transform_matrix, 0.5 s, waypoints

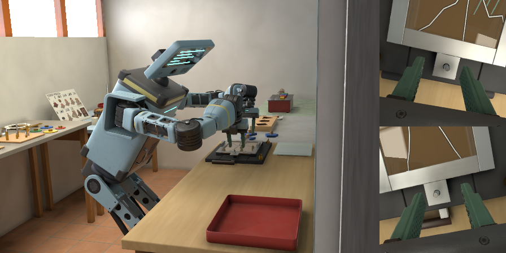R 494 -34 81, 1 33 -94, 100 -1 0, 48. L 491 258 77, 1 -31 -95, -100 0 -1, 48. Base. Camera 853 -1860 533, -29 94 -19, 96 29 -4
right matrix: 0.006 1.000 0.007 0.494 0.944 -0.008 0.329 -0.034 0.329 0.004 -0.944 0.081; gripper: 0.048
left matrix: -0.005 -1.000 0.007 0.491 -0.950 0.003 -0.311 0.258 0.311 -0.009 -0.950 0.077; gripper: 0.048
base: 0.000 0.000 0.000

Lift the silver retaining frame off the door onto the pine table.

right matrix: 0.009 1.000 -0.005 0.486 0.937 -0.006 0.350 -0.034 0.350 -0.008 -0.937 0.080
left matrix: -0.003 -1.000 0.002 0.483 -0.942 0.003 -0.337 0.256 0.337 -0.003 -0.942 0.076
